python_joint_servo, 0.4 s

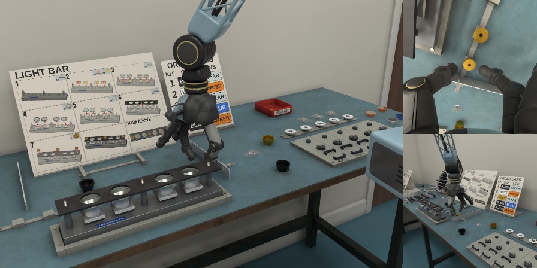R joints -25 45 14 103 -16 34 22, 600 386 853, -1 1 -100, 90 44 0, 39, tips 0 -35 176, 30 122 160, 0 28 177, -30 124 157. Torso joints 523. Base. Camera -289 663 1308, 88 -28 -39, -32 -95 -4
arm.servo_j([-0.436, 0.779, 0.240, 1.804, -0.284, 0.590, 0.392])
arm.gripper.move(0.039)
arm.move_thumb(0.000, -0.035, 0.176)
arm.move_index(0.030, 0.122, 0.160)
arm.move_middle(0.000, 0.028, 0.177)
arm.move_ring(-0.030, 0.124, 0.157)
torso.move(0.523)
base.move(0.000, 0.000, 0.000)

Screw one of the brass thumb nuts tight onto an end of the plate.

arm.servo_j([-0.440, 0.790, 0.235, 1.803, -0.286, 0.579, 0.395])
arm.gripper.move(0.038)
arm.move_thumb(0.000, -0.032, 0.176)
arm.move_index(0.030, 0.125, 0.157)
arm.move_middle(0.000, 0.029, 0.178)
arm.move_ring(-0.030, 0.125, 0.157)
